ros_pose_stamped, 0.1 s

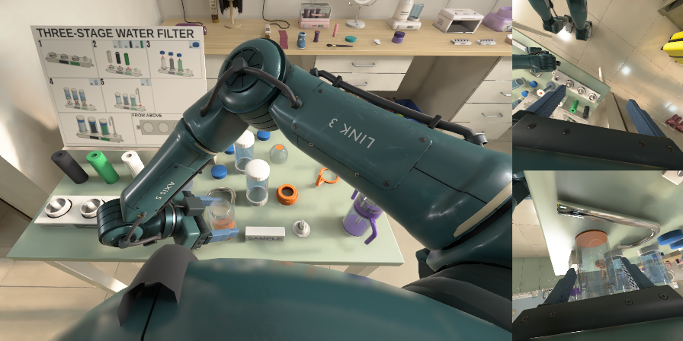R 365 -35 59, 15 -77 -62, 98 20 -2, 80. L 322 328 418, 0 0 -100, 0 100 0, 110. Base. Head -19 50. Camera 103 -25 517, 61 -21 -76, -32 -95 0
right_pose: {position: {x: 0.3648, y: -0.0355, z: 0.0587}, orientation: {x: 0.567, y: 0.699, z: -0.282, w: 0.334}}
right_gripper: {position: 0.0800}
left_pose: {position: {x: 0.3223, y: 0.3283, z: 0.4179}, orientation: {x: -0.001, y: 1.000, z: 0.000, w: 0.000}}
left_gripper: {position: 0.1100}
base: {forward: 0.0000, left: 0.0000, turn_left: 0.000}
head: {pan: -0.325, tilt: 0.868}

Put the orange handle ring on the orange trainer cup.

right_pose: {position: {x: 0.3648, y: -0.0355, z: 0.0647}, orientation: {x: 0.566, y: 0.699, z: -0.283, w: 0.334}}
